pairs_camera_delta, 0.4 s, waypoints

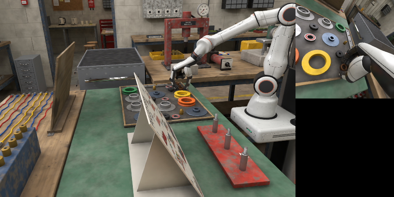R 206 -73 1428, 4 93 37, -93 -10 36, 33, tips 21 39 177, 34 93 178, 9 94 178, -14 57 94, -30 55 85. Base. Camera 501, -3 -93 -37

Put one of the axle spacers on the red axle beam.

position x=+0 y=-1 z=+0 rotation rx=+0.1 ry=+0.0 rz=+0.1 grip=-10 thumb thumb_x=+0 thumb_y=+6 thumb_z=+0 index index_x=+0 index_y=-4 index_z=+0 middle middle_x=+0 middle_y=-5 middle_z=+0 ring ring_x=+0 ring_y=+0 ring_z=+0 little little_x=+0 little_y=+0 little_z=+0 | base forward=+0 left=+0 turn_left=+0.0
